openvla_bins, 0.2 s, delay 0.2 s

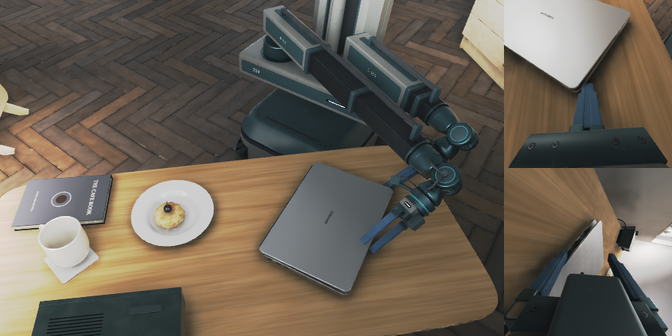R 293 188 989, -73 67 12, -48 -39 -78, 80. L 403 53 1179, -67 57 48, -13 -72 68, 0. Camera 1291, 0 -68 -73

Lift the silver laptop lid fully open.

128 128 127 128 128 128 255 128 128 128 128 128 128 1
